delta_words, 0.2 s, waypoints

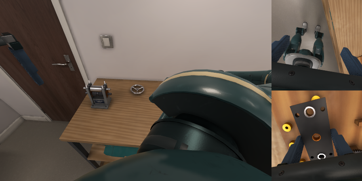R 396 496 430, 0 100 0, -15 0 99, 58. L -242 124 129, 0 100 0, 58 0 81, 110. Base. Head -54 41. Camera 569, 0 66 75, 100 0 0

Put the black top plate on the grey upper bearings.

R left 52 up 32 away 1 cw 1 close 16 L left 1 tipaway 0 B500500500
